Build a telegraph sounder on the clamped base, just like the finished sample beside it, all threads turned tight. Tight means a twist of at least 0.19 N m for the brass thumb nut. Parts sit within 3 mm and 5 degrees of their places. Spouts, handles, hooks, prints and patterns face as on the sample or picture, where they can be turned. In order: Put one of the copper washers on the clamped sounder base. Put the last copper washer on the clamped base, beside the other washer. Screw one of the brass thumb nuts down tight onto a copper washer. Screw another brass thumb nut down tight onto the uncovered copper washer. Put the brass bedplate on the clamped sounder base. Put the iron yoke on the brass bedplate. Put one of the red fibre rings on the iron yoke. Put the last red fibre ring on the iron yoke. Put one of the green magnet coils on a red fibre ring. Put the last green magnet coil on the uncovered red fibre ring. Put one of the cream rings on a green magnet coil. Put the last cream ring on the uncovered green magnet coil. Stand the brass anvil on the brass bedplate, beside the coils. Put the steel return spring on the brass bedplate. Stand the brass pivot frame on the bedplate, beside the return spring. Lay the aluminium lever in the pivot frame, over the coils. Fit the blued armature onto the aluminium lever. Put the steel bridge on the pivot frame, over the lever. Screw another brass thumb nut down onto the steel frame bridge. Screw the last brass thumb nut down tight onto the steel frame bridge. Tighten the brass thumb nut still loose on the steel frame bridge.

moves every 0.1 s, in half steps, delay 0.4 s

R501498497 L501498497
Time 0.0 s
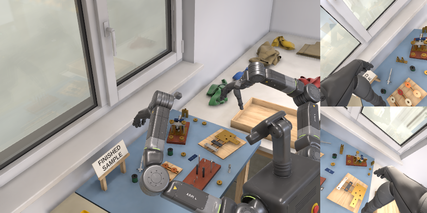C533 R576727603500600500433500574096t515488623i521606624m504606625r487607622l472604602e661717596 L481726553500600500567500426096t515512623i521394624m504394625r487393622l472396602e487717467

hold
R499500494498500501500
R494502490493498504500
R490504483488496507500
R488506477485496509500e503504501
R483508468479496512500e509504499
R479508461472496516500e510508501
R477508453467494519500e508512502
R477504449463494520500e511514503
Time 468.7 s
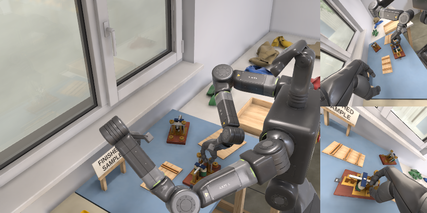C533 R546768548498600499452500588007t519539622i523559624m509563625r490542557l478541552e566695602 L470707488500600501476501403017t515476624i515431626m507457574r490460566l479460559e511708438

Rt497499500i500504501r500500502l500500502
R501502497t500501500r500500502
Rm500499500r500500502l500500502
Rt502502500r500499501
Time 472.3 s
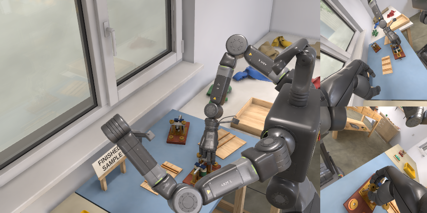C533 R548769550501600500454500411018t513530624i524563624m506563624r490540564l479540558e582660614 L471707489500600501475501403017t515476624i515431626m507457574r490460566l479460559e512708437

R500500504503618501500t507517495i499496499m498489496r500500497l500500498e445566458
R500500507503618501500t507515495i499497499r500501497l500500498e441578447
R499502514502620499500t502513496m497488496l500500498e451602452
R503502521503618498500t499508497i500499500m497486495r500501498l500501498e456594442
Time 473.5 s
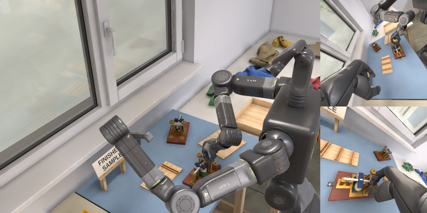C533 R547768550498600499460500592012t525536622i523562625m507564625r491540559l479541554e566700602 L471707489500600501475501403017t515476624i515431626m507457574r490460566l479460559e511708438

Rt500501500i501504501r500500502
Ri501504501l500500502
Rt501502500
hold
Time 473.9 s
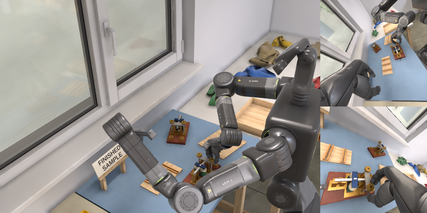C533 R549768550499600501464499593033t514521624i523569625m506570626r491540565l479540558e566701601 L471707489500600501475501403017t515476624i515431626m507457574r490460566l479460559e512708438

hold
hold
R500506500499484498500
R499506498499470498500
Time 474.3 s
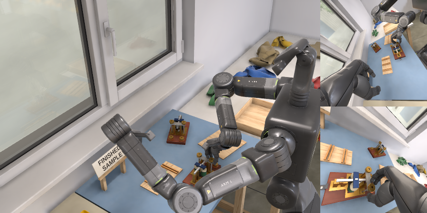C533 R549768550499600501464499593032t515524624i524571625m506570626r491540566l478540559e566701600 L471707488500600501475501403017t515476624i515431626m507457574r490460566l479460559e512708437

R499506498496464498500
R499506498496458498500i501501501
R498506497497432499500e513460530
R499508498499404498500i502500500
R503508498498388497500i502500500e549470578
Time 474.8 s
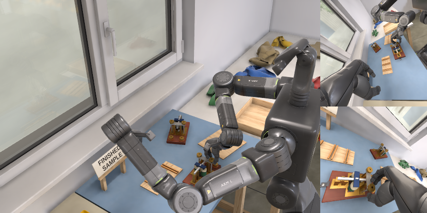C533 R549768550499600501453498588032t515524624i523571625m506570626r491540566l478540559e566699602 L471707488500600501475501403017t515476624i515431626m507457574r490460566l479460559e512708437

R505508497498386497500e570504598
R504508500499384498500i501500500m500501500e577490594
R504506500499382498500i499499500m500503501e571458572
R503504498499384498500
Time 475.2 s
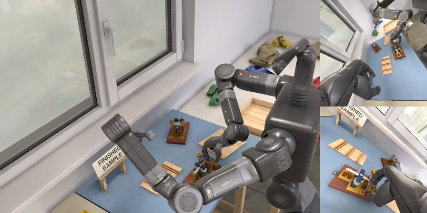C533 R548768550499600501415499553031t515524624i524571626m506569625r491540566l478540559e572691612 L471707488500600501475501403017t515476624i515431626m507457574r490460566l479460559e512708437

R502502496499388498500m501507503e534420517
R502502496497396499500m501508504e501394474
R502502499497402499500m501509505
R501500502497416499500m500504502
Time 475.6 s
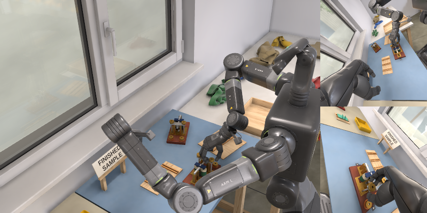C533 R548769550500600501403501474029t515524624i524571626m506565623r491540566l478540559e585684627 L471707489500600501475501403017t515476624i515431626m507457574r490460566l479460559e512708437

R499496503498436501500m500498499
R501494502498452501500e478460443
R504496502498458501500e485486467
R505498504500458500500e488496479
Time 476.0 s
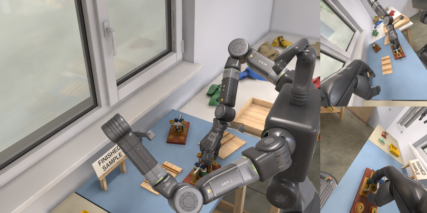C533 R548769549501600501444501417033t515524624i524570626m507573627r491540566l478540559e582662616 L471707488500600501475501403017t515476624i515431626m507457574r490460566l479460559e512708437

R504500502500454500500m500499500e485506483
R502498499500430500500e478520483
R503498498500410500500t500503500i500496500m500497500e474536488
R503500501502424499500t500505500i500494500m500495500e477542497
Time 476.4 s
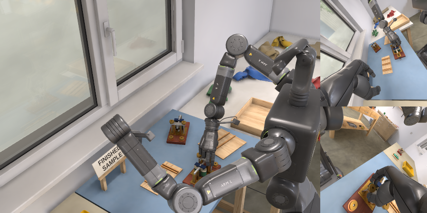C533 R548769549500600500477500403032t515524624i524570626m507571625r491540566l478540559e579657608 L471707488500600501475501403017t515476624i515431626m507457574r490460566l479460559e512708437

R502500503502454499500t501500500i500494500m500495500e487534505
R501498502500492500500t499504499i500497499m500498499e502522520
R503500501498528501500t499514497i499494498m500495498r500501498l501500499e515516533
R503500501498568501500t500523493i498489496m499491496r500500497l501500497
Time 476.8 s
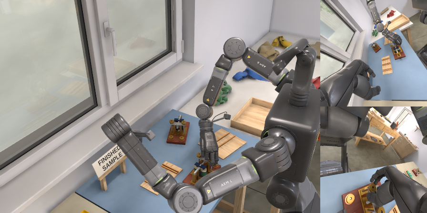C533 R548769549500600500529500404029t516525625i524568626m507568625r491540566l478540559e574663606 L471707488500600501475501403017t515476624i515431626m507457574r490460566l479460559e512708437

R503498498498598501500t501529489i498486495m499487495
R502498499500612500500t502523492i498489496m499490496r500500497l500500497
R501496497500616500500t502519493i498491497m500492497r500500497
R500496496501616502500t502520493l500500498
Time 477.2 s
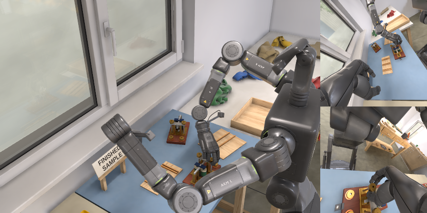C533 R548769550500600500526500403019t517530624i524563625m507564625r491540565l479540559e577665612 L471707488500600501475501403017t515476624i515431626m507457574r490460566l479460559e512708437

R499496498499616503500t502518494i499492498m500494498r499500497l500501498e498510504
R500496500499614503500t502517495i499494498m500495498l500501498e490546515
R501498502500612500500t502515496i500496499m500496499r500501497l500501498e479568515
R500498504502610499500t504514496i500498499l500501498e465582495
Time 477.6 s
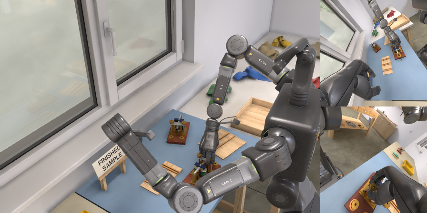C533 R548769549501600500449500414017t516530624i523562624m506562624r491540561l479540555e581659613 L471707489500600501475501403017t515476624i515431626m507457574r490460566l479460559e512708437

R500500507502610499500t504512497i500499500m499493498r500501498l500501498e460604487
R500502512503614498500t501510497i500499500m498492497r500501499e455606471
R501504518503616498500t499507498e453588449
R505504520503620498500t499506499i500498500m496490497r499501499e456574433
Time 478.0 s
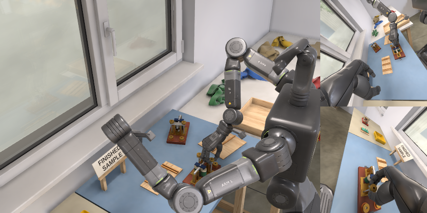C533 R548768548500600498401500487018t515531624i523559624m508567626r490541558l478541552e577671615 L471707488500600501475501403017t515476624i515431626m507457574r490460566l479460559e512708437

R512504523505618497500t499503500i500499500m496490497e465566437
R518504526506596494500t500498500i500502500m496493497r500501501l500499501e479556457
R525504527506568494500t499490502i500507501m495498498r500499502e491554477
R525506522502538496500t499485502i501512501m497506500r500499505l501498504
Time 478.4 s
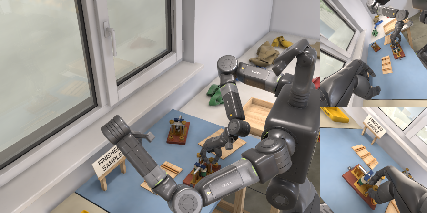C533 R546768546499600497416500554010t516538622i523558624m511568627r490541557l478542551e568690606 L471707487500600501476501403017t515476624i515431626m507457574r490460566l479460559e512708437

Rt494487502m499506501l501498507
Rt492494500i500508501m499506501r500499503
R499504494501500497500t495497500i500506501m499502500r500500502
Rt499500500i500506501r500500502l500500502
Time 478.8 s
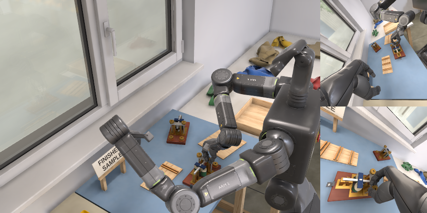C533 R547768550498600499460500592016t522532623i523562624m508564624r490541558l478541552e566700601 L471707489500600501475501403017t515476624i515431626m507457574r490460566l479460559e511708438

Rt501501500r500500502
Ri501504501r500500502
Rt501501500i501504502r500500502
Rr500500502
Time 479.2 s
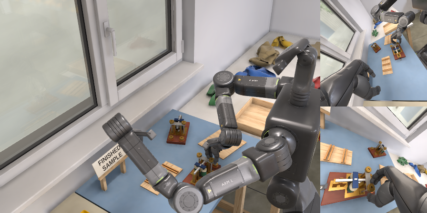C533 R549768550499600500464499593033t513522624i523569625m507570625r490541562l478539559e566700600 L471707488500600501475501403017t515476624i515431626m507457574r490460566l479460559e512708437

hold
Ri501505501
R500508500499488498500i502505501
R500508500499474498500
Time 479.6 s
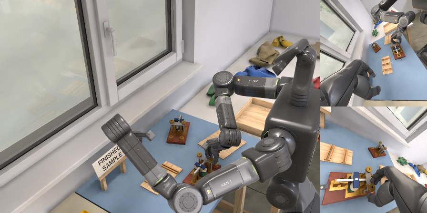C533 R548768550499600501464499593031t514523624i523569625m506570625r490540565l478539560e565700600 L471707488500600501475501403017t515476624i515431626m507457574r490460566l479460559e512708437

R499508498497464499500
R498508497496460498500
R499508498498438497500e513470530
R499508498498406497500e525450546
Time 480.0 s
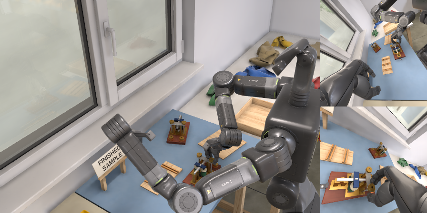C533 R549768550499600501456498590031t515524624i523569626m506570625r490540566l478539560e566699601 L471707488500600501475501403017t515476624i515431626m507457574r490460566l479460559e512708437

R501508497498388497500e544464574
R505508497498382497500e567498597
R506510499498382497500i501501500e578494600
R504506500499380498500i500498499m500501501e574466577
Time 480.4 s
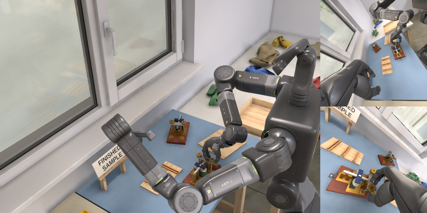C533 R548768550499600501423499563032t515524624i524572626m506570625r490540566l478539560e568692607 L471707488500600501475501403017t515476624i515431626m507457574r490460566l479460559e512708437

R503504498497384499500i499497499m500504503e558436551
R504504495497388499500
R502504496497394499500i499498500m501508504e503400473
R502504496497398499500m501509504
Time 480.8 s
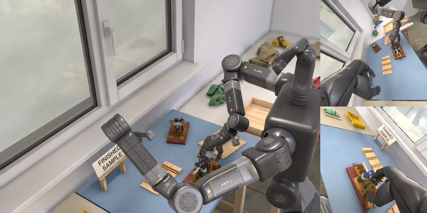C533 R548769550500600501401501486030t515524624i525573626m506565623r490540566l478539560e582687625 L471707489500600501475501403017t515476624i515431626m507457574r490460566l479460559e512708437

R502502499497408499500m501511505
R498494501498418501500m500501500e461428411
R501496502498428501500m500497499e470466438
R507498503500432500500e478492462
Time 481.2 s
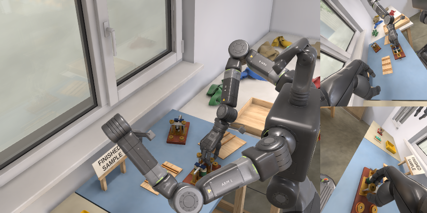C533 R548769549500600500444501417032t515524624i524570625m506572626r490540566l478539560e584667621 L471707488500600501475501403017t515476624i515431626m507457574r490460566l479460559e512708437

R507500503500422500500m500498499e477516477
R504498500500404500500e471540487
R503500501502392499500e468560493
R501498502502388499500e467576496
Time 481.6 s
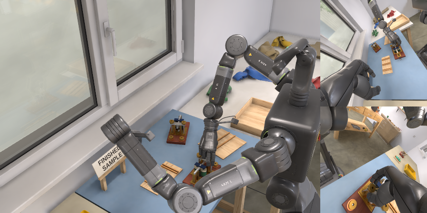C533 R548769549500600500487500401032t515524624i523570625m506571626r490540566l478539560e578658608 L471707488500600501475501403017t515476624i515431626m507457574r490460566l479460559e512708437

R501500502500386500500e467586492
R499500498500384500500t495500500i500499500e466592483
R497500495498406501500t492504500i500495500m500495500e474576480
R495500491498436501500i500495500e482554481 Le501496497
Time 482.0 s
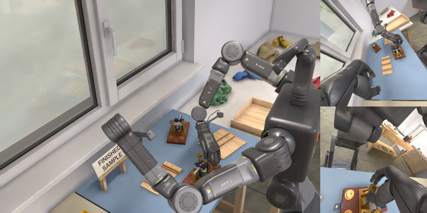C533 R549769550500600500558500418031t519523624i523570625m506570625r490540566l478539560e572669606 L471707489500600501475501403017t515476624i515431626m507457574r490460566l479460559e512708437

R498500489498464501500t487501501i500495500m500495500e491530489
R499500487t486500501i500495500m499500500
Rt486500502i500495500m500500499
R501500486496500500500i500494500
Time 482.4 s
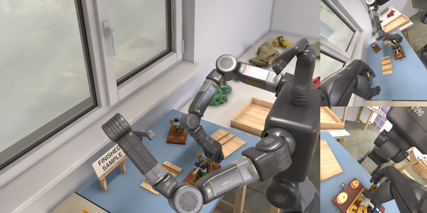C533 R549769551500600502596500471020t529531623i523566626m506566625r490540566l478539560e567684604 L471707489500600500475500403017t515476624i515431626m507457574r490460566l479460559e512708437

R502502487496502500500t486501501i500495500m500499500
R502502487496504500500i500498500m500499500
R502502487496512500500t487506498i499496498m500496499r500500499l501500499
R502502487496522500500t489516494i498491496m500491496r500500497l501500497
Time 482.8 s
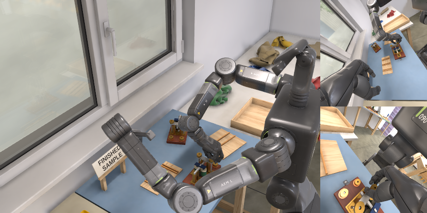C533 R548769551500600502597500476014t529535624i524560626m506567625r490540566l478539560e567685603 L471706489500600501475501403017t515476624i515431626m507457574r490460566l479460559e512708437

R502500487494546501500t491524489i497486494m499486494
R500498488495574503500t493521490i497486494m499487494r500500497l501500497
R498496489497592502500m499487495r500500497e543508568
R496494489497598502500l501501498e553504573
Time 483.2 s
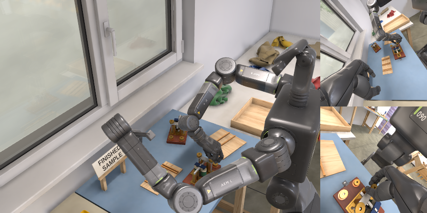C533 R548769551500600502594500467004t526542622i524557625m506566625r490540565l479539559e568685605 L471707489500600501475501403017t515476624i515431626m507457574r490460566l479460559e512708437

R492496491498600504500t494512494i498487495r500500497l500500498
R490494494498600504500i498486495m500489496l500500498
R489494497498600504500i498485494m500489495r500501497l500500498
R490494499498600504500l500501498
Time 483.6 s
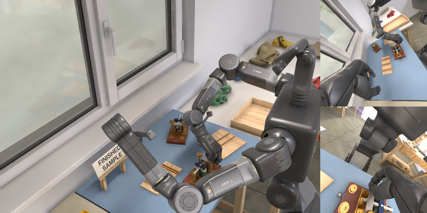C533 R550769550501600502561501420000t525551618i522556624m506562624r490540561l479539555e576686617 L472706489500600501475501403017t515476624i515431626m507457574r490460566l479460559e512708437

R489494502497588502500t493511495i498485494m500489496r500501498
R490494503497566502500t493510496i498486495m500490497r500501498l500501499
R491494505498552501500t492509496m500491496l500501499
R493494504498548501500t492508497r499501499
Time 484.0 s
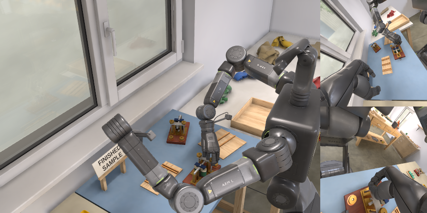C533 R550770549501600501487501401000t526551619i523557625m506561624r490541558l479540552e584675624 L471707488500600501475501403017t515476624i515431626m507457574r490460566l479460559e512708437

R494494506499546503500t491505498i498488495m499493497r499502499l500501499e485448448
R493494509499546503500t491504499i498489496m499494498e492470467
R494496510501546502500t491503499i498490496e495482480
R495498512501546502500m500495498e494490482
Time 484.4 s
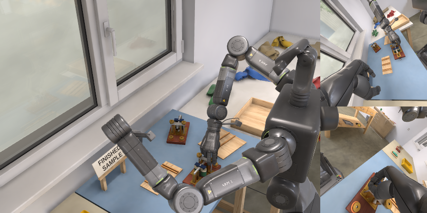C533 R549769548501600500456500410000t526550619i524557626m507561624r490542556l478541551e581660613 L471707488500600501475501403017t515476624i515431626m507457574r490460566l479460559e512708437

R495498512501544502500t491502500i498490497e494494485
R494498510501558502500i498491497e492504491
R494498510501580502500t491502500e487526501
R498500513503594501500t491502500m499495498e480556514
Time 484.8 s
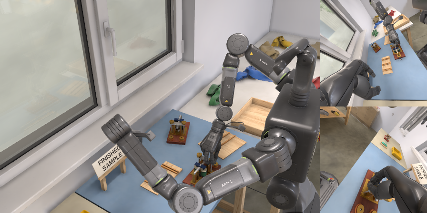C533 R549769548501600499431500428000t526549620i524557626m506562625r490543556l478542551e579656608 L471707488500600501475501403017t515476624i515431626m507457574r490460566l479460559e512708437

R501500513503598501500t491501500i498492497e476588521
R504500514503584498500t491501500m499496499e478592518
R506502518503560498500t492500500i499493498e486576515
R507502519503542498500t493499500e492560510
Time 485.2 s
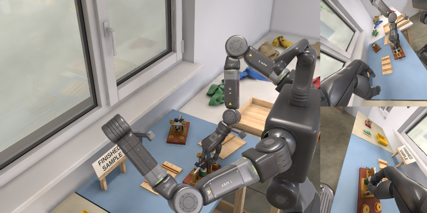C533 R548769548500600498405499470000t525547621i524556626m507562625r490543556l478542551e577662609 L471707488500600501475501403017t515476624i515431626m507457574r490460566l479460559e512708437

R510504520503534498500t493491503i500500499m499491499r500497511l501497509e494554510
R511504522505530497500i499501499m498489498e495552508
R513504522505528497500t494492502m498488497e493542497
R513506522505528497500t494493501m497488496r500500502
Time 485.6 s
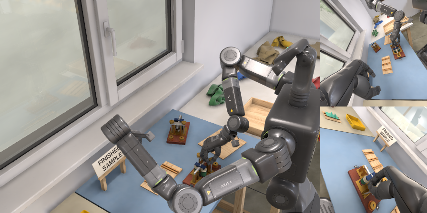C533 R547768547499600498401499514000t521546622i525555626m508564626r490543556l478542551e573678612 L471707488500600501476501403017t515476624i515431626m507457574r490460566l479460559e512708437

R515506521505528497500t495494501m497487495
R518506522504528495500t495494501m497486495
R519506524504528495500m496485494
R519508524506528494500m496484493
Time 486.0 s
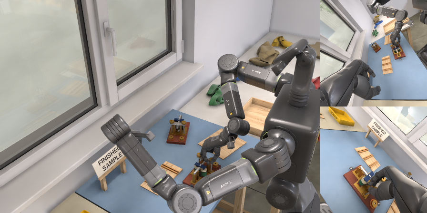C533 R546768547498600497405499532005t517540624i524556625m509562628r490540566l479539559e572686612 L471707488500600501475501403017t515476624i515431626m507457574r490460566l479460559e512708437

R519508524506528494500t497500500m496483492
R521508524508530493500t498501500m496482491
R523508526508530493500t499502500m496481491
R524508525508528493500t500503499m496481490
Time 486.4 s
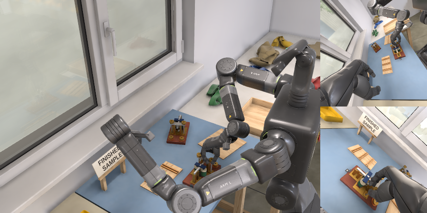C533 R546768546497600497412499547010t514534625i524556625m509562628r490540566l479539560e570689610 L471707488500600501475501403017t515476624i515431626m507457574r490460566l479460559e512708437

R527508526508528493500t501504499m496480489e490512487
R530506527507528491500t502503499e491508485
R533506529507530491500t502501500m498480488
R536506530507526491500m499481489
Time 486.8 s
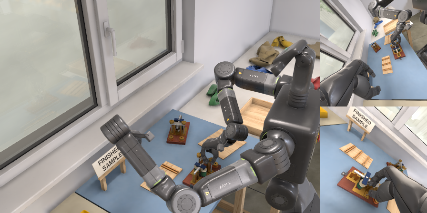C533 R545768546497600497421499561009t512535625i524556625m508560628r490540566l479539560e568692607 L470707488500600501475501403017t515476624i515431626m507457574r490460566l479460559e512708437

hold
Rt492500500m498484491
Rt490499500
Rt489498500i500501500m498485492
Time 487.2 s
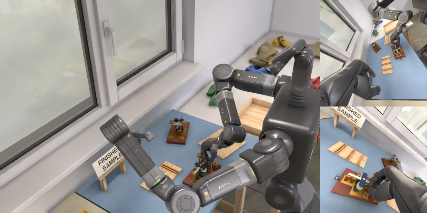C533 R545768549497600498433499574004t522537624i524556625m507556624r490540566l479539560e568693605 L471707489500600501475501403017t515476624i515431626m507457574r490460566l479460559e512708437

Rt486491500i500507500m495491493
R524506502501498495500t484484499i500514500m494498494
R524506502501496495500t483481499i501512500m497501495
Rt484484498i500511500m498501496
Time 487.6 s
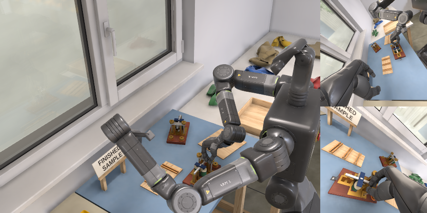C533 R545768549497600499434499575004t524538624i524557625m509556624r490540566l479539560e567693604 L471707488500600501475501403017t515476624i515431626m507457574r490460566l479460559e512708437

R515502510502498496500t498495500i499508501m500500498
Rt506503501m501499499
R512502512502492496500t508505501i498506501m501499500
R511502510503478498500t506504501i497506501m501500501
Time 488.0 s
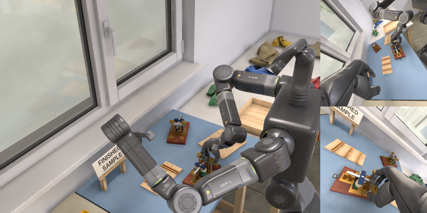C533 R547769548498600499432500574031t507520623i526568625m502564622r490540566l479539560e567694604 L471707488500600501475501403017t515476624i515431626m507457574r490460566l479460559e512708437

R511502510503470498500m501501502
R509502511503470498500i497505501m502501502
R508502509502456496500i498504501m502503503
R507502508502430496500t500501500i498504501m502504503e541508562
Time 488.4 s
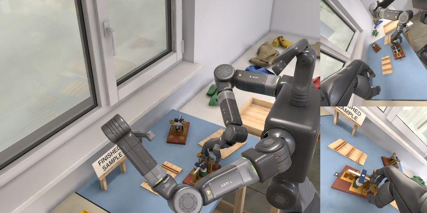C533 R547769548499600499426500567030t514523624i524570625m503566622r490540566l479539560e568693606 L471707488500600501475501403017t515476624i515431626m507457574r490460566l479460559e512708437

R507502508502428499500t500506500i501496500m502506503e551520574
R509502507500446500500
R507502503502470499500t500506500i501493499
Rt500500499i501494500
